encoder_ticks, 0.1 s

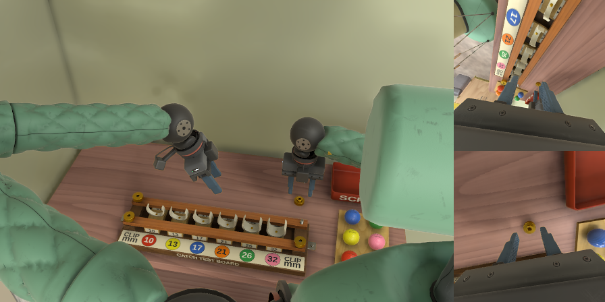R joints 56 28 -71 99 -120 96 79, 739 -32 50, 0 -1 -100, -26 -97 1, 44. L joints 108 56 -125 120 105 -47 -40, 656 208 193, 0 -42 -91, 100 -2 1, 46. Torso joints 811. Base. Camera -148 222 1022, 74 -4 -67, -6 -100 -1
2684,2370,1240,3178,687,3138,2951,44,3273,2691,625,3410,3238,1516,1594,46,811,0,0,2048

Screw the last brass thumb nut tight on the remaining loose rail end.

2684,2370,1240,3178,687,3138,2951,44,3273,2690,626,3410,3237,1516,1596,46,811,0,0,2048
